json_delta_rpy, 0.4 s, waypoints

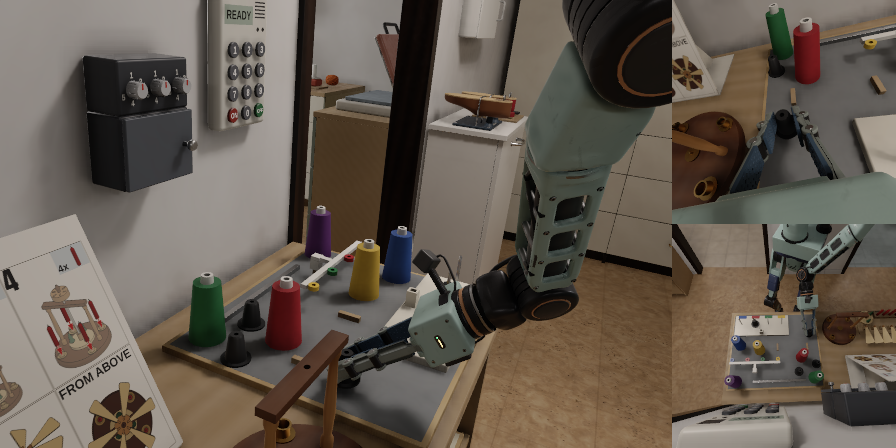R 462 257 55, 68 41 -61, 53 -85 1, 28. Base. Camera 4 717 499, 69 -63 -35, -65 -76 8

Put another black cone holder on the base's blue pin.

{"arm": {"position": {"x": 59.8, "y": -125.7, "z": 62.3}, "rotation": {"roll": -0.1, "pitch": 0.2, "yaw": -8.0}, "grip": 0.13}}
